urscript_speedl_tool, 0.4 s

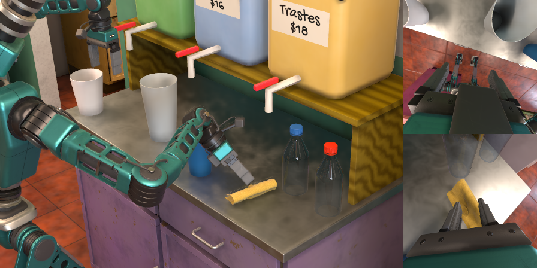R 76 979 1577, 62 77 -17, 11 -30 -95, 40. L -331 770 1916, 0 100 0, 72 0 -69, 94. Camera 1841, -2 47 88, 100 5 0

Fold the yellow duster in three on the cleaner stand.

speedl(in_tool([0.005, 0.026, 0.005, -0.04, -0.50, 1.05]), a=5) # right
rq_move(118) # right
speedl(in_tool([0.000, 0.000, 0.000, 0.00, 0.00, 0.00]), a=5) # left
rq_move(0) # left
